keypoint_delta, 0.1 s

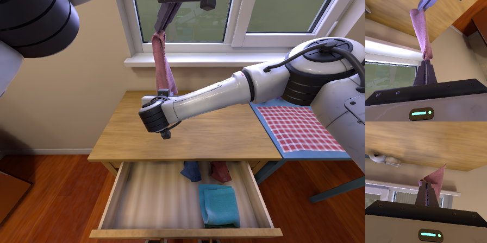R -54 300 458, 4 38 93, -100 0 4, 5. L -71 72 498, -49 65 58, -76 0 -65, 5. Base. Head 0 45. Camera 1286, 0 71 71, 100 0 0

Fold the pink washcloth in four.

R506497497492502501501502500 L499499497498502497505502503 B500500500
